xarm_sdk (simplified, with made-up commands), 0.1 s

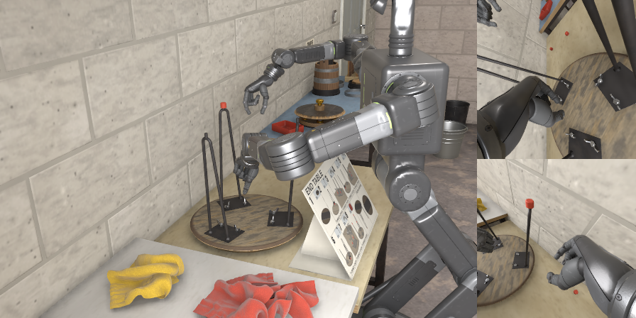R 405 -365 321, 1 37 -93, 100 -3 -1, 20, tips 15 23 124, 15 71 125, 6 44 74, -10 40 66, -21 39 59. L 440 -80 142, 27 -2 -96, 3 100 -1, 7, tips 15 -31 124, 15 -62 125, 6 -43 75, -10 -40 66, -21 -39 59. Base. Camera 381 1360 818, 5 -93 -37, -100 -4 -4
right.set_servo_cartesian([404.9, -365.5, 320.5, -179.7, -21.9, 88.0])
right.set_gripper_position(174)
right.move_thumb(15.3, 22.8, 123.9)
right.move_index(15.1, 71.3, 125.2)
right.move_middle(6.4, 43.5, 73.9)
right.move_ring(-9.7, 40.4, 66.1)
right.move_little(-21.1, 39.1, 59.4)
left.set_servo_cartesian([440.1, -80.0, 141.9, -179.5, 15.8, 178.6])
left.set_gripper_position(63)
left.move_thumb(14.7, -30.6, 124.4)
left.move_index(15.3, -62.1, 125.4)
left.move_middle(6.2, -43.2, 74.7)
left.move_ring(-9.7, -39.9, 65.8)
left.move_little(-21.3, -38.6, 59.4)
base.move(0.0, 0.0, 0.0)

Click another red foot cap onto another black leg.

right.set_servo_cartesian([377.4, -396.5, 279.8, -179.7, -21.9, 77.5])
right.move_thumb(15.3, 22.3, 124.2)
right.move_index(14.9, 70.8, 125.0)
right.move_middle(6.2, 43.7, 73.7)
right.move_ring(-9.7, 40.4, 66.2)
right.move_little(-21.3, 39.5, 59.0)
left.set_servo_cartesian([439.9, -80.2, 141.9, -179.5, 15.9, 178.6])
left.set_gripper_position(66)
left.move_thumb(14.7, -30.4, 124.4)
left.move_index(14.9, -62.8, 125.5)
left.move_middle(6.1, -43.1, 74.7)
left.move_ring(-10.2, -40.0, 65.9)
left.move_little(-21.0, -38.5, 59.5)
base.move(0.0, -0.1, 0.0)
